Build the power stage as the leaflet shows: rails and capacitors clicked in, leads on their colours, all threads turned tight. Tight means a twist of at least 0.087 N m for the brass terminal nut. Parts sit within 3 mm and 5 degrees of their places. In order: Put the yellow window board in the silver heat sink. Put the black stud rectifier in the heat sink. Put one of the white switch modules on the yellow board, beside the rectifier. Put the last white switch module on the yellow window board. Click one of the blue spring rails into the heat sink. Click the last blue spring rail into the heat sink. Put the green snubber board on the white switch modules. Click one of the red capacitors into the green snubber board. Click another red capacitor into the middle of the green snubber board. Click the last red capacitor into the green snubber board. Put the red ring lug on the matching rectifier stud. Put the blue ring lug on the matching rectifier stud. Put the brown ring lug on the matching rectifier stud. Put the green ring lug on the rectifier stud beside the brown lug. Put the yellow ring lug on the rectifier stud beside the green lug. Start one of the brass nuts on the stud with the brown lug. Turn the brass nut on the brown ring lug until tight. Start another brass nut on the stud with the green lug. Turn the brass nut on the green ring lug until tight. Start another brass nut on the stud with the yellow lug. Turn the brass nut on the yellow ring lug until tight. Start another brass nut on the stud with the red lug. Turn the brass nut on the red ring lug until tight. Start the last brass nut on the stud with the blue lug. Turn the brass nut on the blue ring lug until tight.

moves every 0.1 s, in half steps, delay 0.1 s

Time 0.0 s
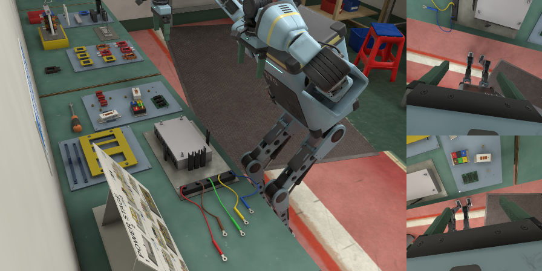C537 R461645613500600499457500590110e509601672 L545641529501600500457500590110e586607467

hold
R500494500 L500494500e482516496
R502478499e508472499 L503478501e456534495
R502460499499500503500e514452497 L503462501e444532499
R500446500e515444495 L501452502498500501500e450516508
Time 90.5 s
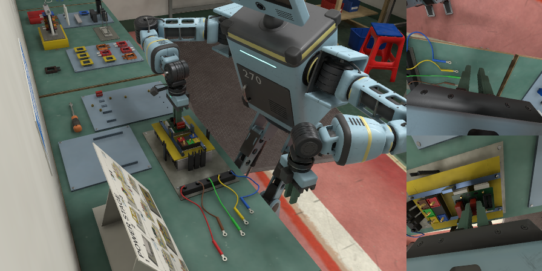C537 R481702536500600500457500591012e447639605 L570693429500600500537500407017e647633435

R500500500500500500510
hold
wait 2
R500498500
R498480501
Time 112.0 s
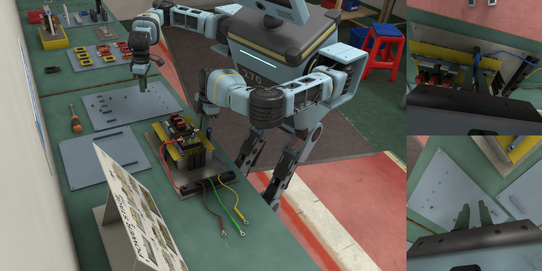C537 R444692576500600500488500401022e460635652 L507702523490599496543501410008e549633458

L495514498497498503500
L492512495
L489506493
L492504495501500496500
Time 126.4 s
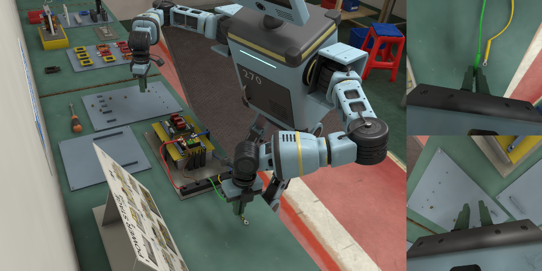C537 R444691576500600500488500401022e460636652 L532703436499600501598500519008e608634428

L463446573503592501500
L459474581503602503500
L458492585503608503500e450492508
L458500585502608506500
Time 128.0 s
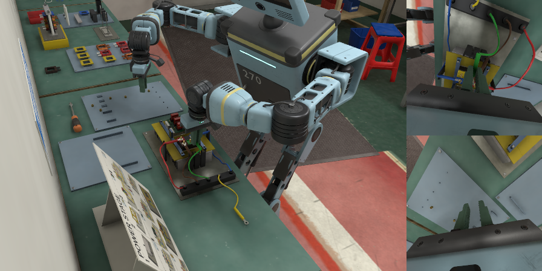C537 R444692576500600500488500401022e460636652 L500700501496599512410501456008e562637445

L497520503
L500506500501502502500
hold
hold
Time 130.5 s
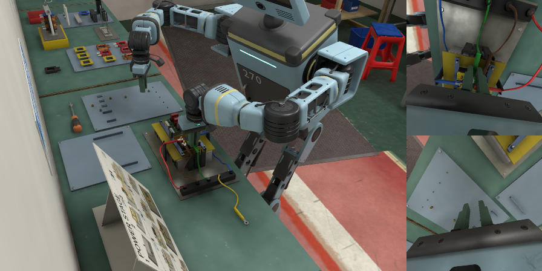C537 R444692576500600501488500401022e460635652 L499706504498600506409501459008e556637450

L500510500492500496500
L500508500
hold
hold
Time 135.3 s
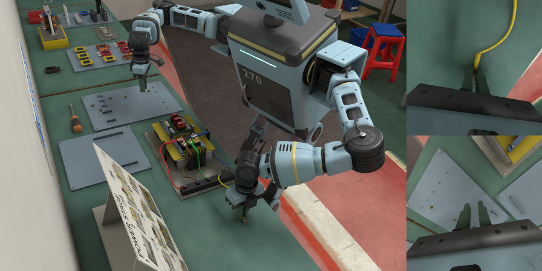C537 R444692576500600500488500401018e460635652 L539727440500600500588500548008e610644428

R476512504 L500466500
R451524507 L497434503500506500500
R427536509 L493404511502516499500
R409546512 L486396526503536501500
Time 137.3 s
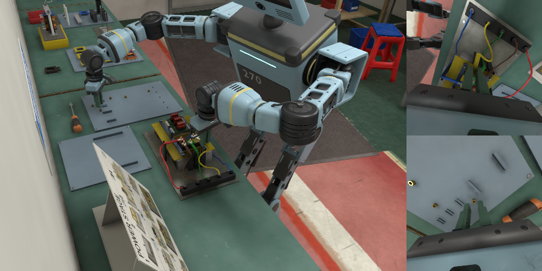C537 R392717584500600500488500401018e451643630 L507698501496599511416502445008e565634443

L490522520499532504500
L496524508501512502500
hold
L500502500
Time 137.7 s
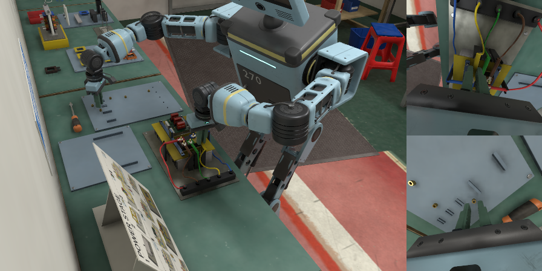C537 R392717584500600500488500401018e451643630 L505702504495599512409500459008e563637444

hold
hold
R500514500500502500500 L499508503
R498526501500504500500 L498512505
R499530503500504500500 L495510508
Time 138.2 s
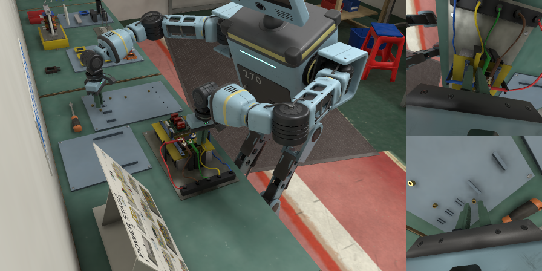C537 R393719584500600500487500401018e451644630 L505703505495599512409501458008e562637445

R500526500498502501500 L493504511
R502516499 L496504508496502499500
R500504500 L501506502492502496500
L502508499490500495500
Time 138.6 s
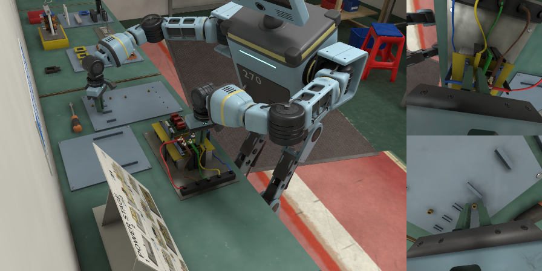C537 R392723584500600500485499401018e451646629 L504705506496599509409500459008e560637447

L500510500487500494500
L500512500489500493500
L500512500492500496500
hold
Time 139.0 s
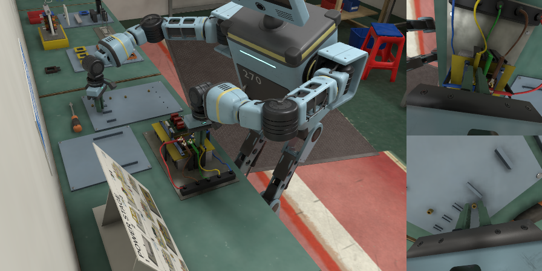C537 R392723584500600500485499401018e451646629 L504707506500600502409501459008e556637450

hold
hold
R500500500500500500482 L500502500499500498510
L500502500499500498507
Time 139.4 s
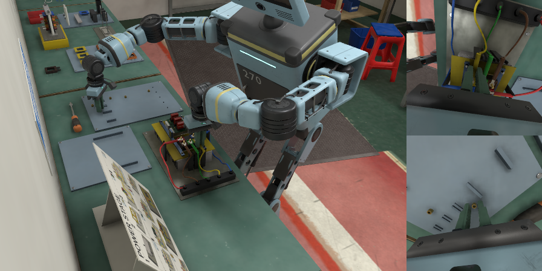C537 R392723584500600499485499401012e451646629 L504707506500600501409501459008e556637450

hold
hold
R500490500 L500490500
R500470500 L502470499
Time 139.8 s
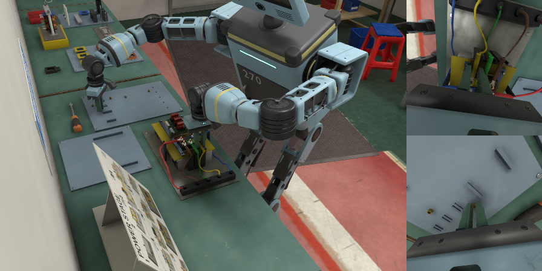C537 R392723584500600500485500401009e451646630 L504707506501600501409501459015e556637450

R510446492500496500500 L509458488
R525426480500488500500e502466518 L524460472
R548426461500476500500e502466516 L544468450
R573446442501464497500e505478513 L563480428
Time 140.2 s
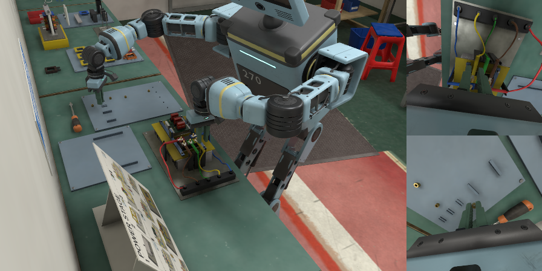C537 R398709580499600499495499400009e452639634 L509698500500600501409501459015e563632445

R589470429501454497500e501488502 L576490415
R596482423500450500500e497492492 L582494409
R599488422499448498500e493496481 L582494409
R597490422499448498500e492498471 L580492409e618492462
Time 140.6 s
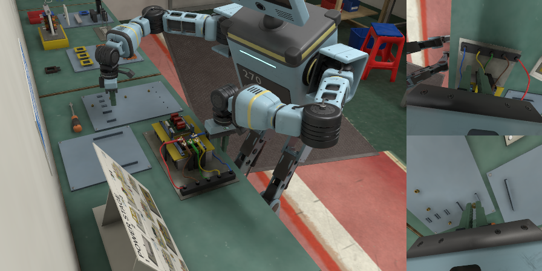C537 R418703563500600500531500405009e451637632 L526697481500600501409500459015e586630432

R597490422499448498500e489498464 L579494408e622494473
R597488420497450499500e489494453 L579492408498500501500e623498481
R599492422499450498500 L582494409e624504491
R597490422500450500500 L581492411e616508503
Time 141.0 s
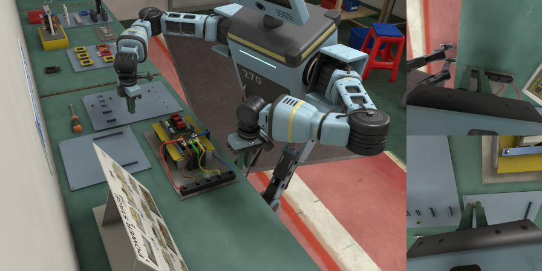C537 R439701546500600499565500424009e449637622 L544695461499600500409500459015e613630428

R599490422500448500500 L580494409e617506511
R596488423499450498500 L580492409
R597490422499450498500 L578494410
R597492422498450501500 L572494417
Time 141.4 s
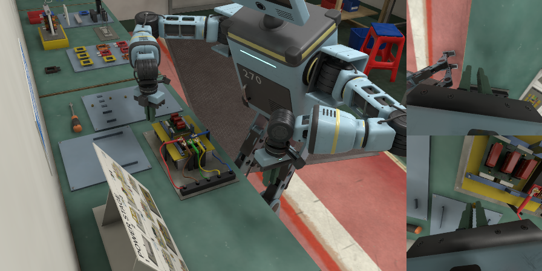C537 R461699529500600500589500455009e447636604 L561693441499600501409500459015e638632432

R596490423498450501500e511494400 L560494431
R596490423500450500500e518492398 L542496453
R587490430500454500500e523496405 L524498472
R573494442499462498500e525498421 L509500488
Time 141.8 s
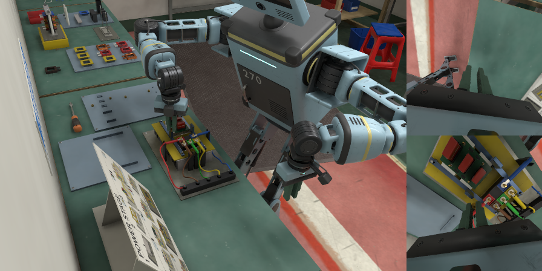C537 R482697512499600500600501491009e451635582 L571692429499600500409500459015e648634436

R552506460499474498500
R526518478497486499500
R510524492500494500500
R501512497500498500500
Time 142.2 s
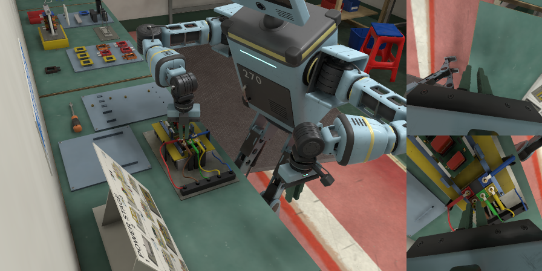C537 R489700506500600499600500504009e454637574 L571693429500600500409500459015e648634436

hold
hold
hold
R500506500
R500514500
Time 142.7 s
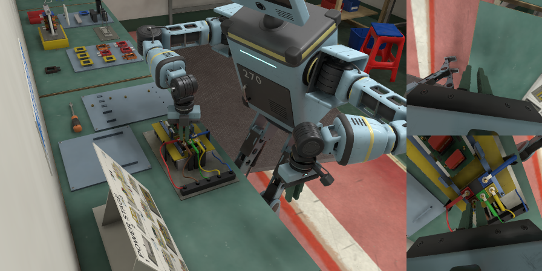C537 R489701506500600499600500504009e454637574 L571693429500600500409500459015e648634436

R500516500
R500514500
R500508500
hold
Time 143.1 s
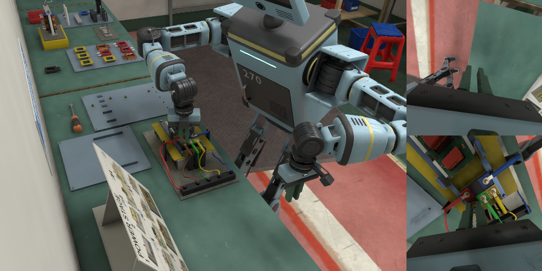C537 R489703506500600499600500504009e454639574 L571692429500600500409500459015e648634436

hold
R500504500500548500500
R500504500500594500500e500502500
R500504500500612500500
R500504500500614500500
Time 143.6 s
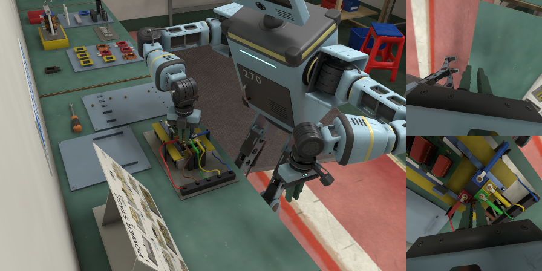C537 R489703506500600499592500461009e454639574 L571693429500600500409500459015e648634436

R500504500500614500500e500504500
R500504500500616500500
R500504500500614500500
R500504500500612500500e500506500
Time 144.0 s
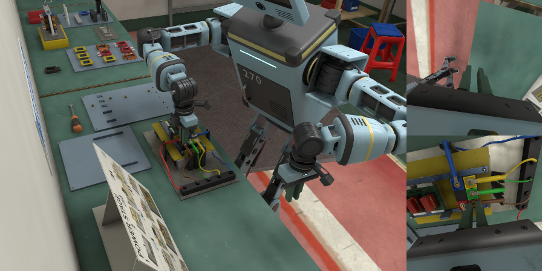C537 R489703506499600499531499405009e454640574 L571693429500600500409500459015e648634436

R500504500500616500500
R500504500500614500500
R500504500499614498500e501506502
R500504500499612498500
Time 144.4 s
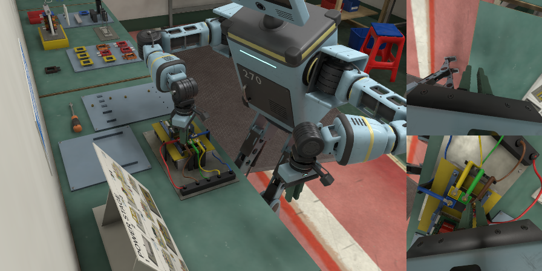C537 R489703506499600499440499420009e454641575 L571692429500600500409500459015e648634436

R500504500500616500500
R500504500500616500500e500508500
R500504500500616500500
R500504500500612500500
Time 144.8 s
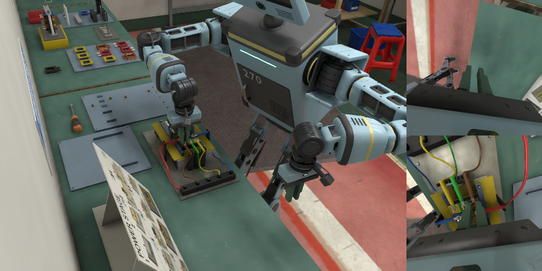C537 R489703506499600499401499483009e454643575 L571693429500600500409500459015e648634436

R500504500498612501500e499504503
R500504500498614501500
R500504500499616498500
R499504498499616498500e501510502
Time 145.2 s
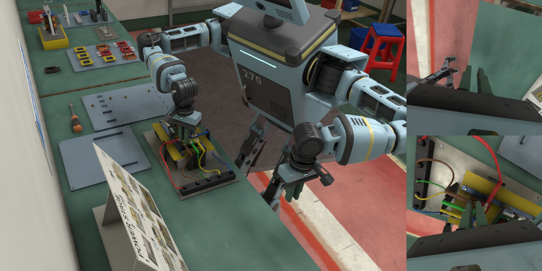C537 R489703506499600499422500563009e454645575 L571693429500600500409500459015e648634436

R500504500500614500500
R500504500500614500500
R500504500499614498500e501510502
R500504500499614498500
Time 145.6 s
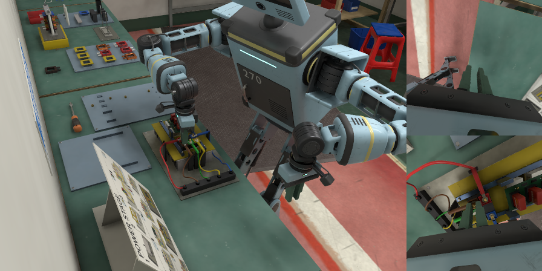C537 R489703506499600499496501600009e454646575 L571693429500600500409500459015e648634436

R500504500500610500500
R500504500500578500500
hold
hold
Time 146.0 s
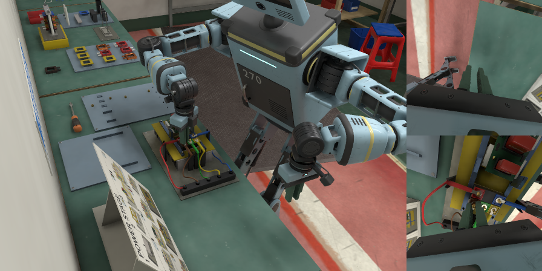C537 R489703506499600499558501582009e454648575 L571693429500600500409500459015e648634436

R500504500500502500500
hold
hold
R500500500
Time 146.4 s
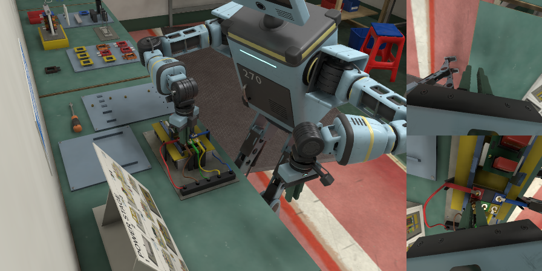C537 R489703506499600500559501581009e454648575 L571693429500600500409500459015e648634436

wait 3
R500500500500492500510
R500502500500452500505
R500502500500410500500
R498502501500390500500e498488501
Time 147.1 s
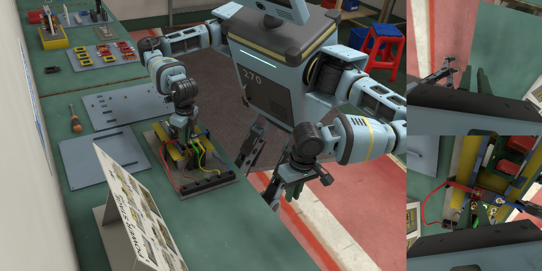C537 R489704506499600499527501596014e454648575 L571693429500600500409500459015e648634436

R498500501500382500500
R500498500500380500500
R500500500500382500500e499490498
R500500500500384500500
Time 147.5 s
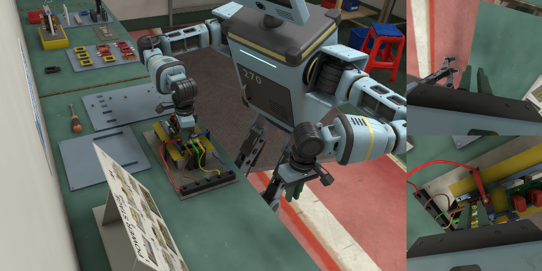C537 R489703506500600499452500587014e454646575 L571693429500600500409500459015e648634436

R500500500500382500500
R500498500501384502500e499488498
R500498500501386502500
R502500499500388500500
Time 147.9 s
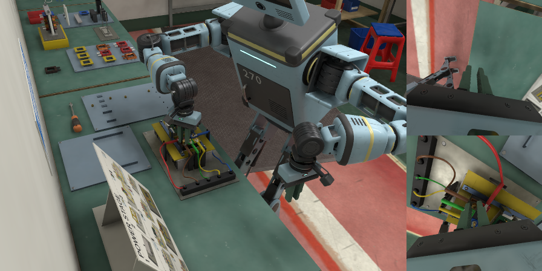C537 R489703506499600499402499518014e454644575 L571693429500600500409500459015e648634436

R500500500500388500500e500492500
R498500501500386500500
R500498500500386500500
R500500500500388500500e499492498
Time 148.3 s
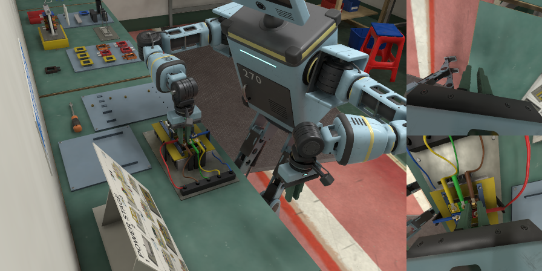C537 R489703506500600499422499438014e454643575 L571692429500600500409500459015e648633436

R500500500501388502500
R500500500501386502500
R500498500500386500500e500492500
R500498500500388500500
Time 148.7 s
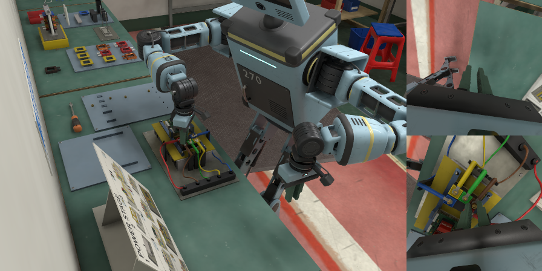C537 R489703506500600499505499400014e454641575 L571692429500600500409500459015e648634436

R500500500500388500500
R500500500500386500500e500494500
R500500500500386500500
R500500500500386500500
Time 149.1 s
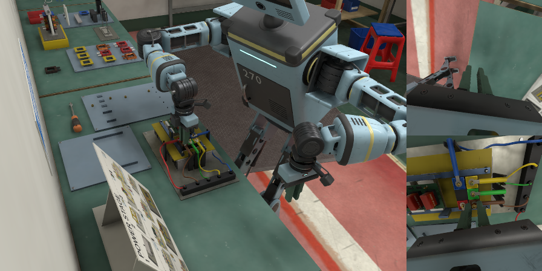C537 R489703506500600499572500430014e454640575 L571692429500600500409500459015e648633436

R500500500500388500500e499494498
R500498500498400501500
R500498500500440500500
R500498500500480500500
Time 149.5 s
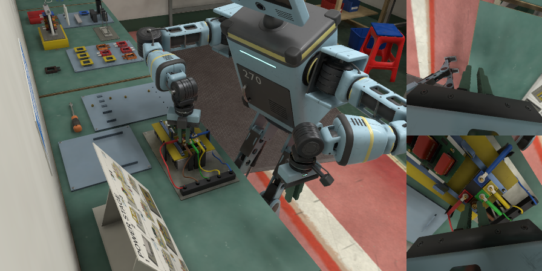C537 R489703506500600499600500500014e454639574 L571693429500600500409500459015e648634436

hold
hold
R500502500500548500486
R500502500500594500500e502500499
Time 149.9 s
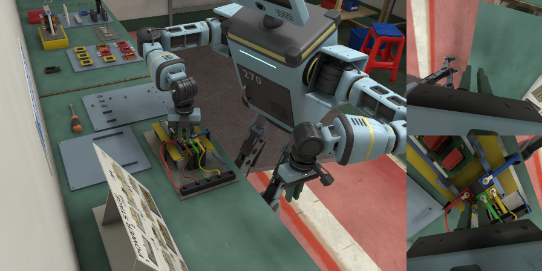C537 R489703506500600499599500489010e454639574 L571693429500600500409500459015e648634436

R500500500500610500500
R500500500500614500500
R500500500500614500500e498504501
R500500500500612500500
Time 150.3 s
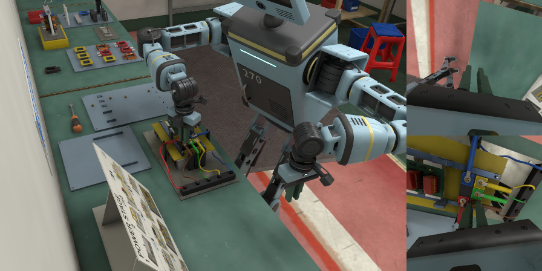C537 R489703506499600499566500425009e454640574 L571693429500600500409500459015e648633436

R500500500500614500500
R500500500499614498500e501504502
R500500500499612498500
R500500500500612500500
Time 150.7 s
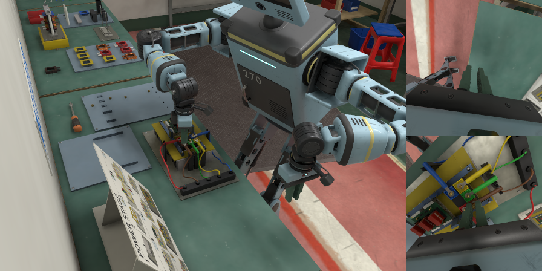C537 R489703506500600499487499401009e454641575 L571692429500600500409500459015e648633436

R500500500500612500500e500504500
R500500500500614500500
R500500500500614500500
R500500500500612500500e500504500
